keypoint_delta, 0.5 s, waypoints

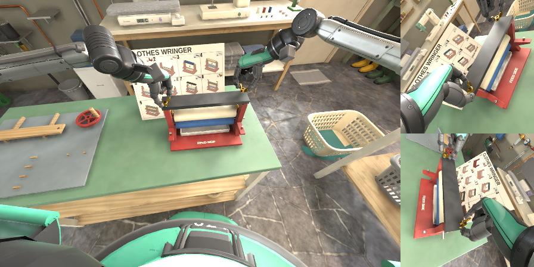R 151 323 431, 1 100 0, -88 1 47, 13, tips 14 27 124, 15 66 126, 6 44 75, -10 41 66, -22 39 59. L -122 324 363, -1 100 -1, -47 -1 -89, 13, tips 16 -27 124, 15 -67 126, 6 -43 74, -10 -40 66, -21 -39 60. Base. Head 6 50. Camera 545, -1 82 58, 100 1 0

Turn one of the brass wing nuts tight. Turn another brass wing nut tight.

R501500499470500487523500513t503501501i499500500m500500500r500500499l500500500 L499499499488501528514500475t499500500i500501500m500500500r500500500l500500499 B500500500
